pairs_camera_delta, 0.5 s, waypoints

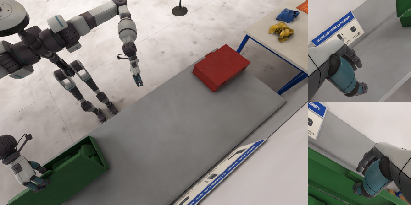R -555 386 750, 26 63 74, 53 55 -65, 35, tips 22 30 153, 30 86 154, 6 86 155. L -125 -163 1154, 18 66 73, -30 -67 68, 48, tips 21 -24 154, 30 -92 155, 6 -93 155. Base. Camera 1988, -7 -42 -90

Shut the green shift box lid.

R: position x=-3 y=-3 z=+4 rotation rx=-1.1 ry=+0.7 rz=-0.2 grip=-1 thumb thumb_x=+0 thumb_y=+0 thumb_z=+1 index index_x=+0 index_y=+0 index_z=+0 middle middle_x=+0 middle_y=+0 middle_z=+0 | L: position x=+0 y=+0 z=-1 grip=+1 thumb thumb_x=+0 thumb_y=+0 thumb_z=+0 index index_x=+0 index_y=-1 index_z=+0 middle middle_x=+0 middle_y=+0 middle_z=+0 | base forward=+0 left=+0 turn_left=+0.0
